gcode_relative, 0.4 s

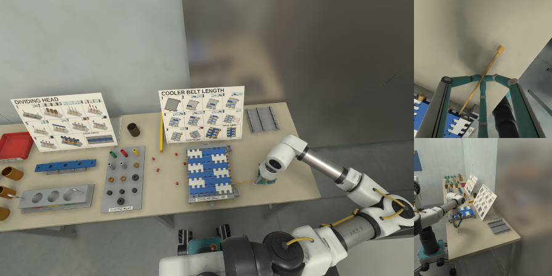R 341 -297 34, 1 4 -100, -100 1 -1, 2, tips 0 -11 199, 4 2 200, -5 3 200. Base. Head -6 60. Camera 67 -17 993, 49 -4 -87, -10 -99 -1

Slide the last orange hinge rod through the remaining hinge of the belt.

G91 G1 X-0.2 Y3.7 Z-0.1 A0.0 B0.0 C0.0 S0.0
